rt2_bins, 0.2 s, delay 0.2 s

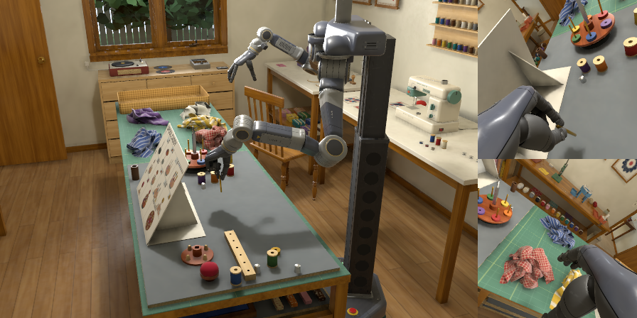R 440 -363 318, 0 0 -100, 97 26 0, 96, tips 15 -12 123, 21 106 124, 4 106 125, -13 107 122, -28 104 102. L 481 349 135, -1 0 -100, -86 51 1, 0, tips 15 -38 124, 16 -55 126, 6 -44 70, -10 -41 62, -22 -40 56. Base. Camera 300 1837 841, 7 -92 -39, -100 -7 -2

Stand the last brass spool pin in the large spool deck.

0 128 128 128 128 128 128 0 128 128 128 128 128 128 128 128 128 128 128 128 128 128 128 139 84 131 128 128 128 255 128 128 128 128 128 128 128 128 128 128 128 128 128 128 128 128 128 128
